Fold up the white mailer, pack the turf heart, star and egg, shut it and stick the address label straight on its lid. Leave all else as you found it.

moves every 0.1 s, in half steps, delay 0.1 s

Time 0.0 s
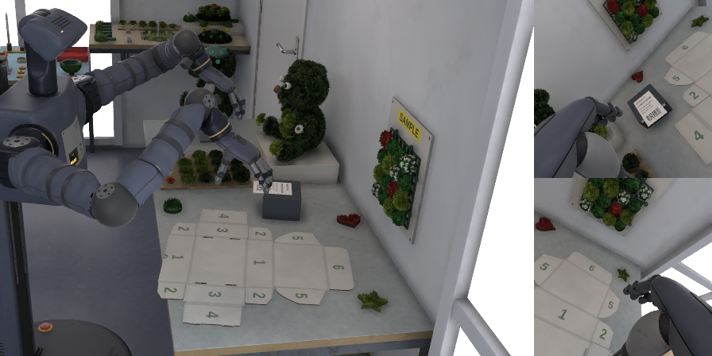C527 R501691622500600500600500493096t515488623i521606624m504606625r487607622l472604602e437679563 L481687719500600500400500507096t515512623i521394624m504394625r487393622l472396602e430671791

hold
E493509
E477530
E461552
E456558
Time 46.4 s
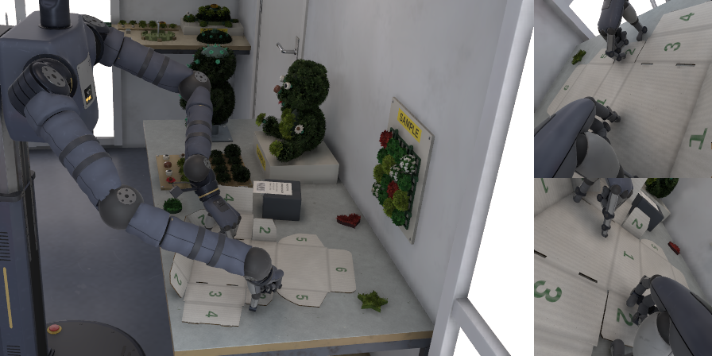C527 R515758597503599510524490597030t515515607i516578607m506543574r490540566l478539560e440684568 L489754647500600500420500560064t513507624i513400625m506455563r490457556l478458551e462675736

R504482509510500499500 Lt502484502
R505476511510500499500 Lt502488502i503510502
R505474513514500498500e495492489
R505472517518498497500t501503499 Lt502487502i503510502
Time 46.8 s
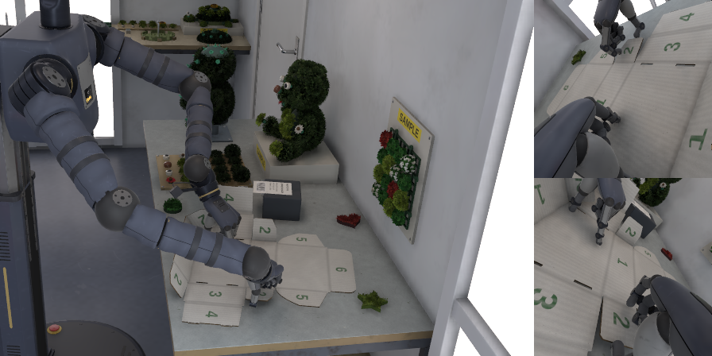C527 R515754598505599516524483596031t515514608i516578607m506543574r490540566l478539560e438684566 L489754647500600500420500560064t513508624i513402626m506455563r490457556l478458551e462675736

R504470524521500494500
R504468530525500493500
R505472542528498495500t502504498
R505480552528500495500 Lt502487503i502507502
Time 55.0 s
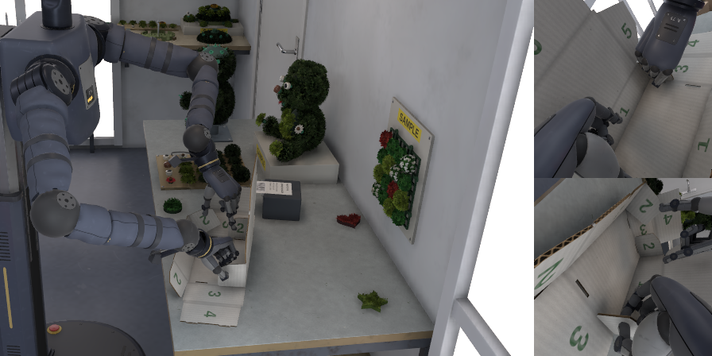C527 R497750608557582496507500600000t515538606i519552606m507545559r490543556l478542551e412675544 L488734649500600500421500561061t515507624i515404627m506456574r490459564l479460558e466662742

R500508498 Lr500501501
Ll500501500
R500510498 L502502500t501502500i500494498
R498516499 L496484509498496499500
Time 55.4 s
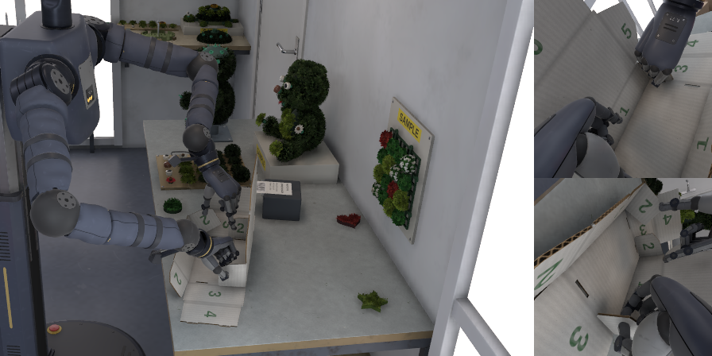C527 R497750608557582496507500600000t515538606i519552607m507545560r490543556l478542551e412675544 L488733650501600500421500561061t515507624i515404627m506456574r490460566l479461559e466662742

R496524499499500504500 L493462520497492495500t500500501i500495499
R494532500500500506500 L490452525494490493500
R491538498500500508500 L491452527494488493500t500499500
R491540498 L488456540496482491500e492486539
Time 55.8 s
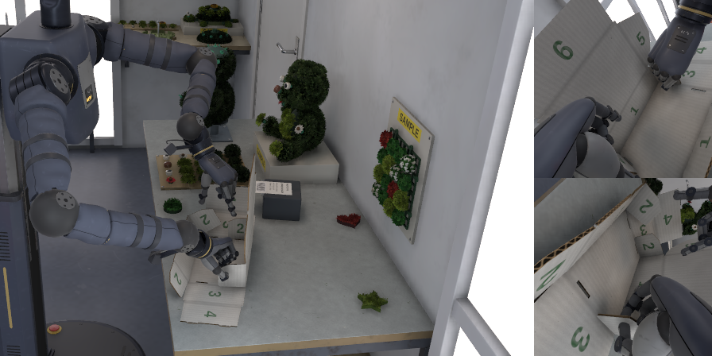C527 R496750608557582496507500600000t515538606i519552607m507545559r490543556l478542551e412676544 L485725654505600497418506556064t515508624i515400625m506456574r490460566l478461559e465660748

L485458555495476487500t500501500i500499500e486492549
L484476564494472485500e480508551
L482496567494470485500t500501500i500499500e477522545
L484508566495472483500t500501500e473528540
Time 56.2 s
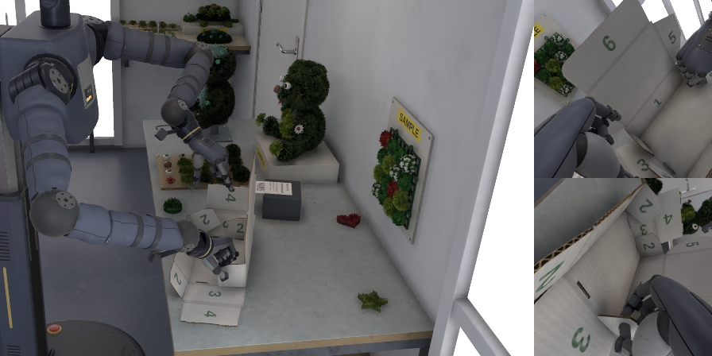C527 R496750608556583496507500600000t514538606i519552606m506545559r490543556l478542551e412676544 L481717667516598494410517539065t515508624i515399625m506456574r490460566l478461559e462659758

L484514564495472483500i500498500e472532536
L483518562495470483500e473536530
L484524558495470483500t500501500i500499500e473540522
L485534547497472482500e477544506
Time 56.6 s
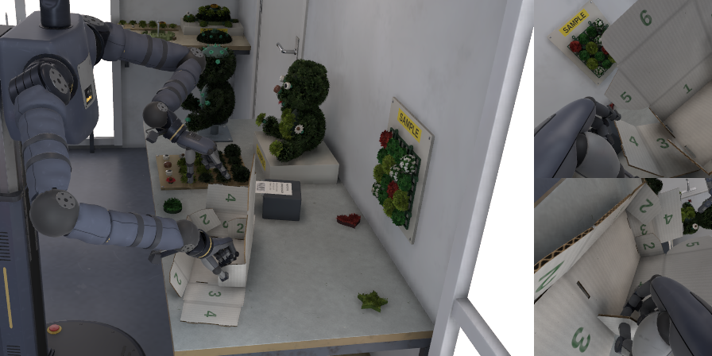C527 R496750608556583496507500600000t514538606i519552606m506545559r490543556l478542551e412676544 L477719682531595495407532517067t515509624i515399625m506456574r490460566l478461559e455666766

L482544534499472482500
L480558518501472481500
L478568504501474481500
L481568497502476483500e466582457
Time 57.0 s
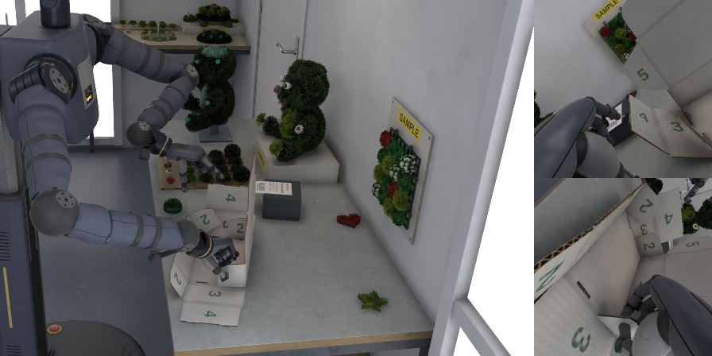C527 R496750608556583496507500600000t514538606i519552606m506545559r490543556l478542551e412676544 L472729689545589502411545497068t515510624i515397625m506456574r490460566l478461559e450678764

L484560494500480485500e454580466
L490538494500488492500e464552482
hold
L506504498
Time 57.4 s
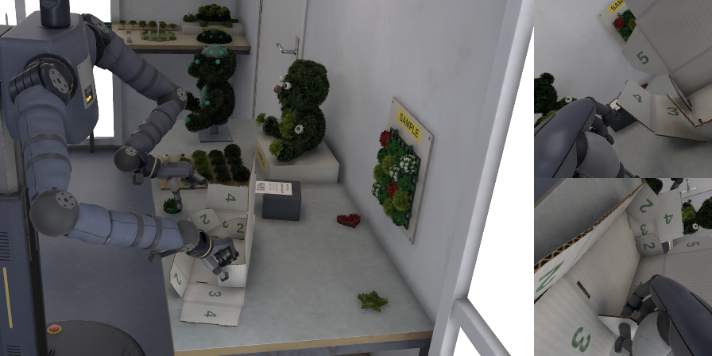C527 R496750608556583496507500600000t514538606i519552606m506545559r490543556l478542551e412676544 L468739689553584508417554487068t515510624i515397625m506456574r490460566l478461559e442694757

L506504498502500499500
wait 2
L505502497
hold
L507502496
L509502496
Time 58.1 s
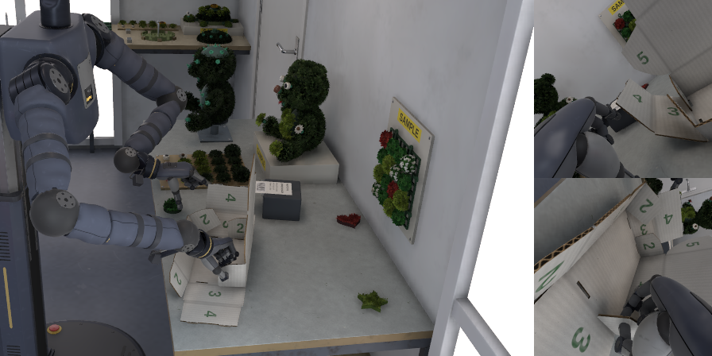C527 R496750608556583496507500600000t514538606i519552606m506545559r490543556l478542551e412676544 L468739689553584508417554487068t515510624i515397625m506456574r490460566l478461559e442694757

L509504496
hold
L505502497
hold
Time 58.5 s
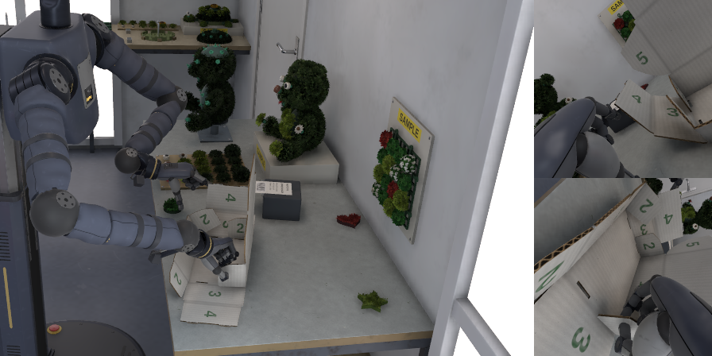C527 R496750608556583496507500600000t514538606i519552606m506545559r490543556l478542551e412676544 L469739689553584508417554487068t515510624i515397625m506456574r490460566l478461559e442694757

L505502495t500501500i500499500
L506504476500494500500e492520477
L509504454499488498500i500499500e484540453
L509504438501486498500e473550435
L510504433501486498500t500501500e465552428
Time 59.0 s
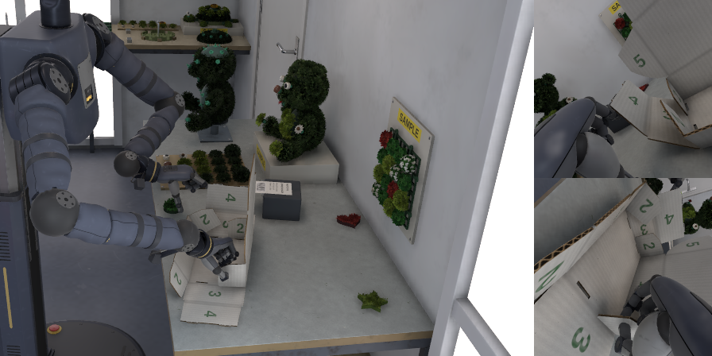C527 R496750608556583496507500600000t514538606i519552606m506545559r490543556l478542551e412676544 L470740684554584510418555483069t515510624i515397625m506456574r490460566l478461559e441698752

L508504436501488498500i500499500e464546431
L508506436501492498500e468536434
L508504444i501500500e472526447
L510502452501500502500t500498501i501503501e475520459
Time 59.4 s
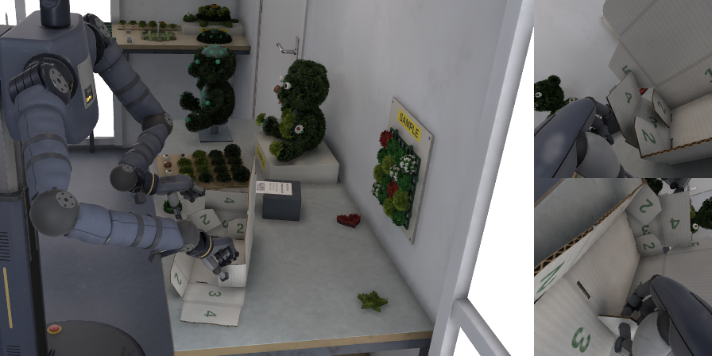C527 R496750608556583496507500600000t514538606i519552606m506545559r490543556l478542551e412676544 L470740671554582516421557476070t515511623i515395624m506456574r490460566l478461559e433708736

L522498465500500506500t500494502i501503501e481514474
L536494478498502509500t500488503i501507502m500500498r500499499l500499499e487510489
L542494485497506511500t500477503i501518503m500500497r500500497l501499498e490506501
L542494485497510511500t501473503i502523503m500500497l501499497e493504506
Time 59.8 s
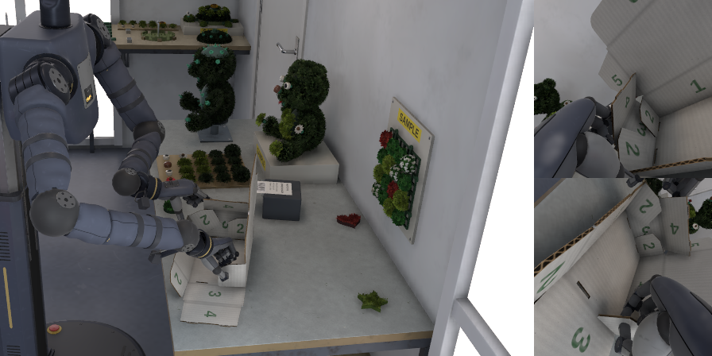C527 R496750608556583496507500600000t514538606i519552606m506545559r490543556l478542551e412676544 L474739664552584516420554475062t515506625i514401626m506456574r490460565l478461559e429712730

L539496484497514513500t501472500i502527501m500500497r500500497e503498510
L539500482498518515500t502486500i502511500m500500497r500500497l500500498
L535504476498522515500t502484497i502510498m500500497l500500498
L531506469498524515500t504480496i502512496
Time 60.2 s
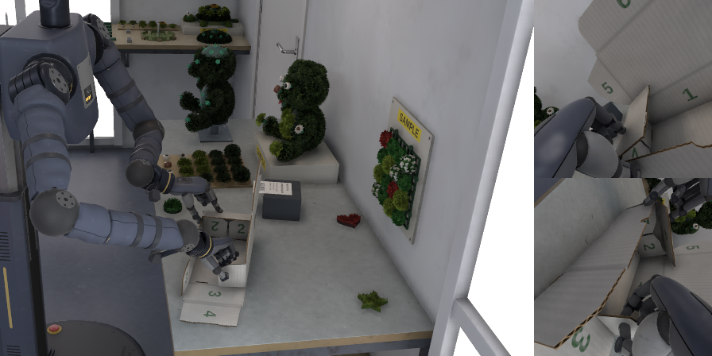C527 R496750608556583496508500600000t515538606i519552606m506545559r490543556l478542551e412676544 L481737661545589510413546481031t512487627i514425629m506456570r490460562l479460556e429711732

L526510466497520519500t503493500i501506500m500500501r500500501l501500500
L523512469496512524500t502505501i499499501l500500501
L517512479498506517500t502508502i499495501
L512510491t502506501i499494500l500500501
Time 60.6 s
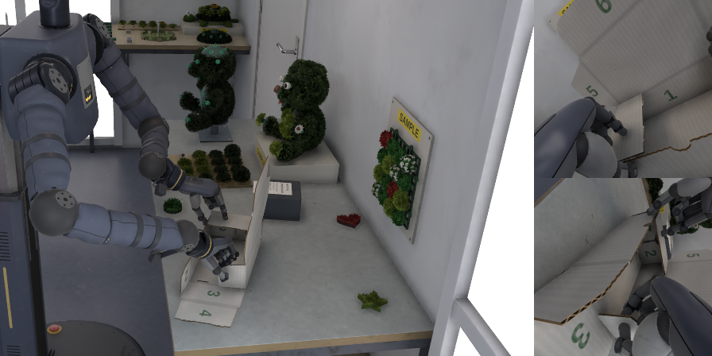C527 R496750607556583495508500600000t514537606i519551606m506545559r490543556l478542551e412676544 L484737655534594503406534493028t510484626i514426629m506456569r491460561l479460555e433709732

Lt502504500i500494499
Lt503513498i501489496m500500502r500500502l500500502
Lt504520497i502477493
Lt504517497i502474494m500500504r499500504l500501503
